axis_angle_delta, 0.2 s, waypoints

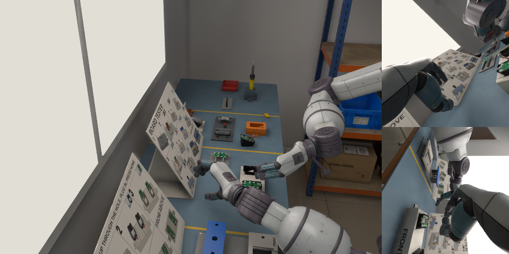R 661 55 913, 84 -22 -50, 37 90 23, 7, tips 24 39 133, 27 78 135, 8 54 93. L 829 120 889, 59 -40 -70, -40 61 -68, 57, tips 21 -19 153, 30 -97 155, 5 -97 154. Base. Camera 709 1095 1660, 15 -86 -49, -99 -17 0

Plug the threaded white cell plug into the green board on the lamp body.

right position: -0.1 0.1 -0.3; rotation: -0.74 -0.54 0.41 9.5; gripper: 0.6; thumb: 0.0 -0.1 0.0; index: 0.0 0.0 0.0; middle: 0.0 0.0 0.0
left position: 0.0 0.0 0.0; thumb: 0.0 0.0 0.0; index: 0.0 0.0 0.0; middle: 0.0 0.0 0.1
base: 0.0 0.0 0.0
